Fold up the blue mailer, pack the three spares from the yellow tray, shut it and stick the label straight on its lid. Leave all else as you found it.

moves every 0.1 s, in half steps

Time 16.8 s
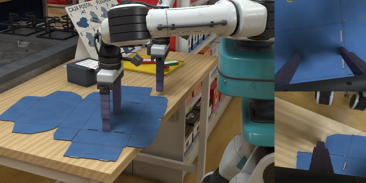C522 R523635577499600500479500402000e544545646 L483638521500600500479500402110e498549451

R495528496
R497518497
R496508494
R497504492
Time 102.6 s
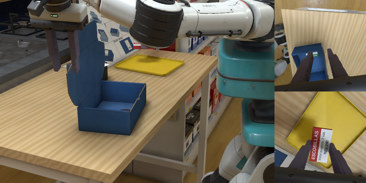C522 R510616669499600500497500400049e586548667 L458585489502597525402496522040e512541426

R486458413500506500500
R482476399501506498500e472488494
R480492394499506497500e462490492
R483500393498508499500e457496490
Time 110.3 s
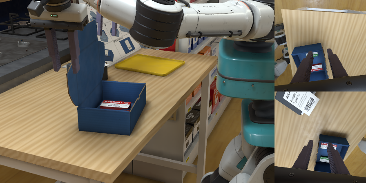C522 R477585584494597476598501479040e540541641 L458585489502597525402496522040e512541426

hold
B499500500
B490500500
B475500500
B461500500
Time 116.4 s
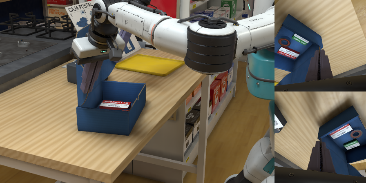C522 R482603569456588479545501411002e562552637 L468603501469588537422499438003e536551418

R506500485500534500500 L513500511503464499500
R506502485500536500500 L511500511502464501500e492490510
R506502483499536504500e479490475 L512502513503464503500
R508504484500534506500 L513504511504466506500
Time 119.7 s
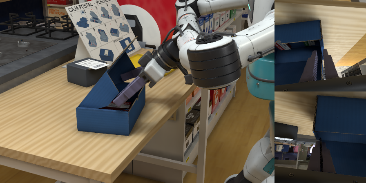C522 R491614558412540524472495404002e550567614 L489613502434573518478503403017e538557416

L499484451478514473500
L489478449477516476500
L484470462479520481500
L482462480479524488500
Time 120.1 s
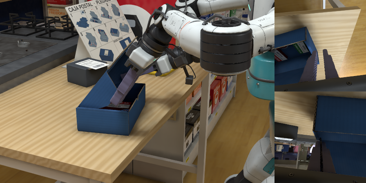C522 R491614558412540524472495404002e550567614 L488608492450586513465493407017e541549412

L482454496480530490500
L481448506483532494532
L478446507485532494500
L478448507482532496500
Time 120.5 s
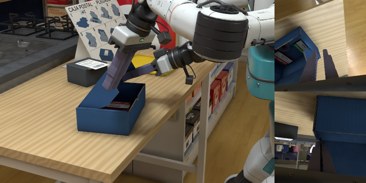C522 R491614558412540524472495404002e550567614 L484598492458590512446485417017e538544415

L478448507482532496500
L478446507483532494500
L480446507483532494500e482464530
L479448509484532496500
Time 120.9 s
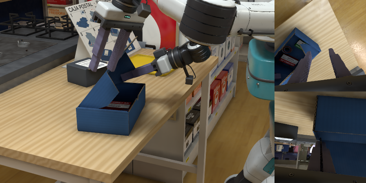C522 R491614558412540524472495404002e550567614 L479585494466593509424478438049e534537421

L482452514484534496500
L487460523484534496500
L498474546486534497500
L508488569488534498500
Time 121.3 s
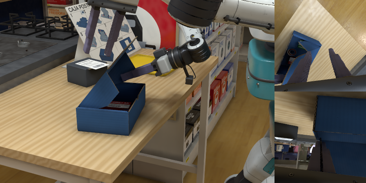C522 R491614558412540524472495404002e550567614 L476576500471596507410476463049e529532431

L513496580490534498500
L515498580491534496500
L515498580491534496500
L514498582490534498500e484482575
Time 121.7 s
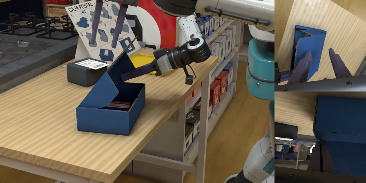C522 R491614558412540524472495404002e550567614 L479575516475597507404476486049e523530446

L514500582490534498500
L513498580490534498500
L512500564493528497500
L510500548494520498500
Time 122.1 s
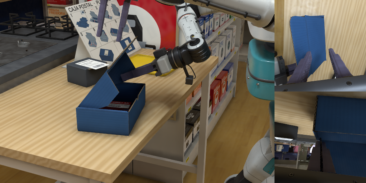C522 R491614558412540524472495404002e550567614 L482575535479598504404479516049e521527463

L503500525498512499500
hold
L498500499
hold
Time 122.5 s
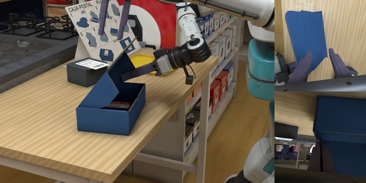C522 R491614558412540524472495404002e550567614 L483575538480598505404479521049e521527466

hold
L500500500
hold
L497500501
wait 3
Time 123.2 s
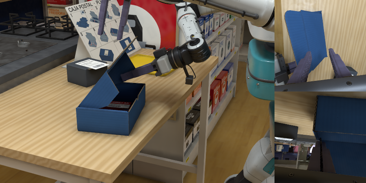C522 R491614558412540524472495404002e550567614 L482575538480598505404479521049e521527467

R500502500498500499490 L515512495
L529526492
L533528491499498502500
L533524491501498503500
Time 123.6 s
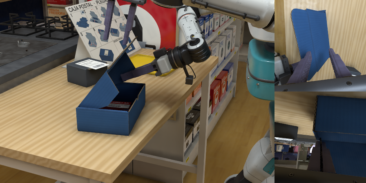C522 R491614558412540523472495404002e550567614 L487579537479598504405478520049e520529463

L528526493501500503500e500504477
L524530494501500503500
L519538494500500504500
R497498501 L514548497500500504500
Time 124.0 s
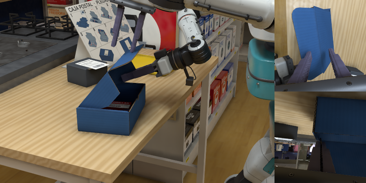C522 R491615558411539523472495404002e551568614 L493585536475597506405474520048e520531458

L503548499499500504500
L496546500499502504500
L486540503500502504500
L480536503500500504500
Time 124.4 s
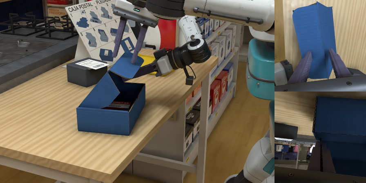C522 R491614558411540523472495404002e551567614 L492593536471596506407471520048e519535457

L475530503500500504500
L475526503
L473520505501500503500
L473514505
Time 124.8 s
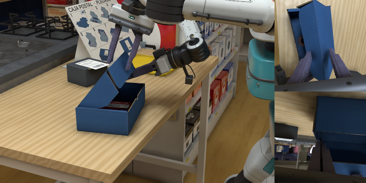C522 R490614558412541524472495404002e550567614 L488598537470595507407469520049e519538458

L473508505
R503500497497498501514 L477504504
L491502501
R506500496 L508500497
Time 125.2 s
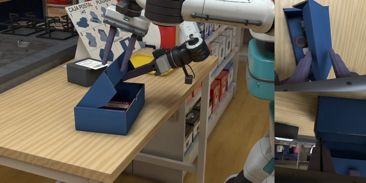C522 R490614558412541524471495404002e550567614 L485599538470595507407469520049e519538459

R527500491499494502500 L517496496
R549500489500490500500 L517494496
R557500490500490500500e503502508 L512494496500500500497
R554500493499492502500e502502501
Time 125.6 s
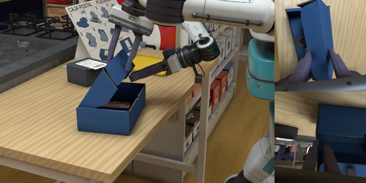C522 R499614556411541519477495403016e551568616 L488598537469595507407468520050e519538457

R532500495 L500500500
hold
hold
R500500500
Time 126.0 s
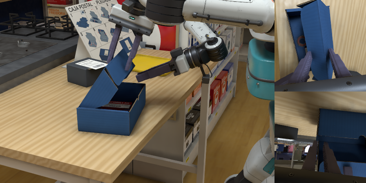C522 R503614556410540517479495402016e551568616 L488598537469595507407468520048e519538458

hold
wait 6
R502498518504500489500
R504494534508500479500 L502504501499500502500
R508490546511500472500 L509514499503498514500e502498490
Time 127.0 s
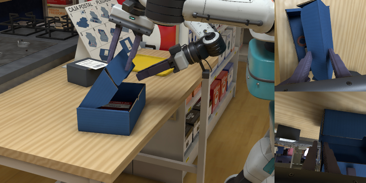C522 R504613559413546519479499402016e552566619 L488598537468595507407468520048e519538458

R510490553513500466500 L517526496507500528500e503500480
R504486557515500467500 L521532495507500533500
R496482561516496470514 L521536495507500533500
R483476568519490473500e533440555 L517534496508500531500
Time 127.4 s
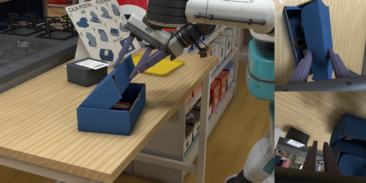C522 R505610572427564524482515403016e557556630 L492603536447584511418446518047e519539454

R472472575520484475500 L514532497507500526500
R465472576520480475500 L511530498504500523500
R463470576520480475500 L509528499505500521500
R464472572520480475500 L507528498505500521500
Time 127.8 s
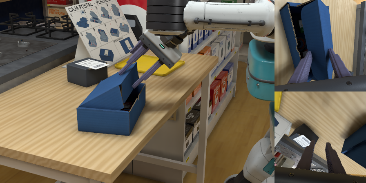C522 R497603588436573525500532405030e566545641 L495609535431571514430430515048e519544456

R467476565521480478500 L507526498504500517500
R472484547525478486500 L510520497500500496500
R480492525526478493500e499482497 L512512496495500474500
R485498511529478498500e491484490 L515504495492500465500
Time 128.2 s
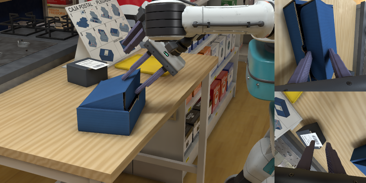C522 R491600598441576528520547414030e569540644 L497613535433572514429431515048e518546456

R488500504529478502500 L514500497492500465500
R489502500529476502500 L510502497492500465500
R490500498529476502500 L510506497491500467500
R489502496529478502500 L510514497494500470500
